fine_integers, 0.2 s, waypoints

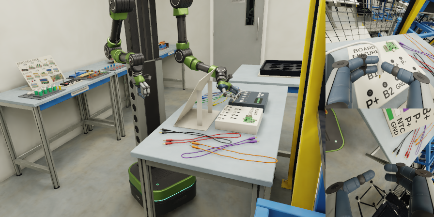R 258 -220 1007, 55 0 -84, 84 0 55, 18, tips 0 -19 130, 12 17 131, -12 17 131. L 607 192 989, 89 -3 -46, 3 -99 10, 5, tips 0 11 127, 12 -10 130, -12 -11 130. Base. Camera 1572 -923 1505, -79 49 -36, 55 83 -7
25782,-22024,100651,18955,18920,5627,1849,0,-1854,12959,1151,1705,13054,-1152,1705,13054,60663,19200,98879,26193,1172,15881,474,0,1139,12706,1151,-1031,12955,-1152,-1059,13003,0,0,0

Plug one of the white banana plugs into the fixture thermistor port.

25813,-22038,100636,18956,18924,5618,1886,0,-1875,12970,1151,1719,13089,-1152,1719,13089,62314,18239,99148,24441,-534,18909,0,0,549,12396,1151,-549,12684,-1152,-516,12763,23,-9,-1
